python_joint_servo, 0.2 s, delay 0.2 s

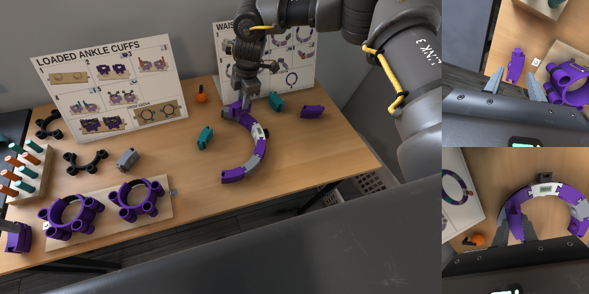R joints 95 23 -114 78 -70 9 50, 595 -232 125, -1 0 -100, -99 -10 1, 27. L joints 99 75 -125 114 -65 -8 -45, 364 500 80, 0 0 -100, 16 -99 0, 47. Torso joints 741. Head -16 58. Camera 116 -19 663, 51 -14 -85, -27 -96 0
right.servo_j([1.658, 0.402, -1.982, 1.366, -1.217, 0.161, 0.874])
right.gripper.move(0.027)
left.servo_j([1.726, 1.314, -2.185, 1.987, -1.128, -0.145, -0.780])
left.gripper.move(0.047)
torso.move(0.741)
head.move(-0.273, 1.013)

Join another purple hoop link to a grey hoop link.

right.servo_j([1.601, 0.117, -2.018, 0.935, -1.221, 0.281, 0.939])
right.gripper.move(0.001)
left.servo_j([1.722, 1.312, -2.186, 1.989, -1.124, -0.148, -0.778])
torso.move(0.743)
head.move(-0.274, 1.012)
